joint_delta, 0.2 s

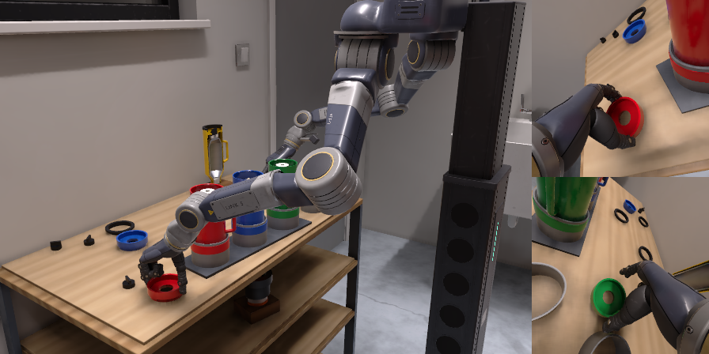R joints 42 54 -89 58 92 -50 -61, 551 -161 68, 0 0 -100, 43 90 0, 96, tips 15 -12 123, 23 104 125, 6 106 125, -10 40 66, -21 40 60. L joints 98 52 -105 73 63 -31 -11, 422 490 37, 0 0 -100, -99 -11 0, 79, tips 15 -1 124, 24 -95 125, 6 -95 125, -10 -40 60, -21 -40 54. Torso joints 670. Base. Camera -345 1141 615, 56 -77 -31, -81 -59 -1

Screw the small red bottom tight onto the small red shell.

R501500500501500500500500t500500500i500502500m500500500r500500500l501500500 L522513521579403438619485t503451491i497528499m500524497r500499499l500500499 B500500500
